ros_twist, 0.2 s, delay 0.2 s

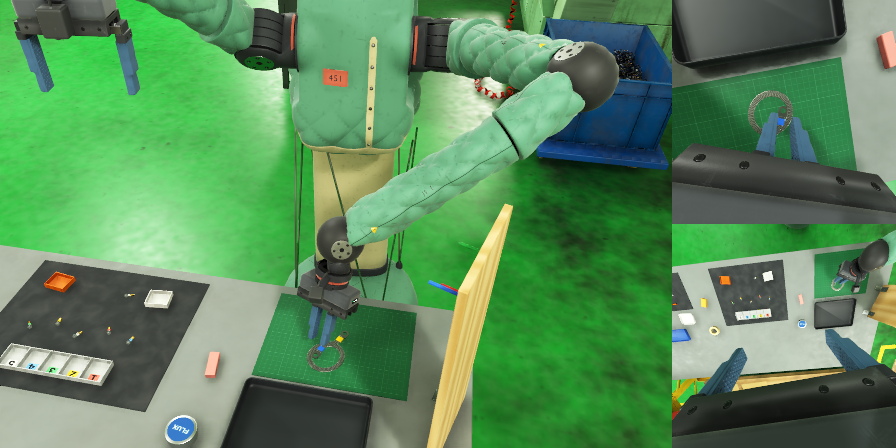R 824 -338 582, 0 0 -100, 0 100 0, 110. L 796 -35 48, 29 -17 -94, -52 -86 0, 18. Camera 1516 41 925, -77 -5 -64, -7 100 0

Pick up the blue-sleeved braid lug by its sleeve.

right_twist: {linear: {x: -0.002, y: 0.000, z: 0.001}, angular: {x: 0.00, y: 0.00, z: 0.00}}
right_gripper: {position: 0.110}
left_twist: {linear: {x: 0.000, y: -0.001, z: 0.000}, angular: {x: 0.00, y: 0.00, z: 0.00}}
left_gripper: {position: 0.018}
